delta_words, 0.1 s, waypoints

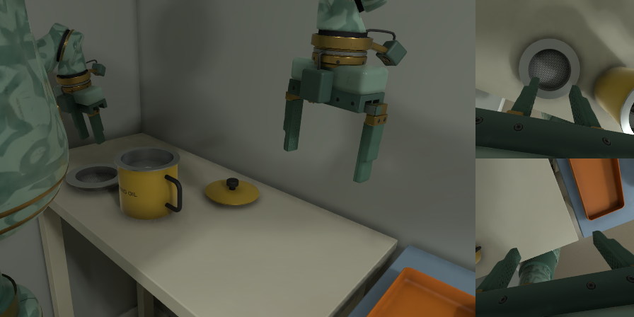R 124 171 455, 0 100 0, 61 0 -80, 110. L -327 291 825, 12 98 16, 85 -2 -52, 46. Base. Camera 417, 2 37 93, 100 -6 0

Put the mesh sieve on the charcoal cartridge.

R away 1 L left 24 down 18 away 10 ccw 4 B500500500
